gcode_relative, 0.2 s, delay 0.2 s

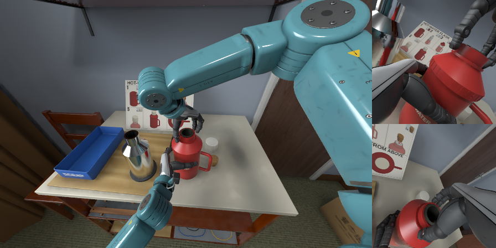R 486 -144 216, 0 0 -100, 37 -93 0, 71, tips 15 4 124, 21 90 126, 4 90 125. L 484 -133 107, 37 -89 -27, -93 -38 -1, 96, tips 17 15 122, 23 -101 125, 6 -100 126. Base. Head -20 37. Camera 175 -29 511, 75 -27 -61, -34 -94 0

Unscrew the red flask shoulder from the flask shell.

T1 G91 G1 X0.1 Y-0.1 Z0.2 A-0.4 B-0.1 C-17.0 S71.1
T2 G91 G1 X0.0 Y0.0 Z0.0 A0.0 B0.0 C0.0 S85.8
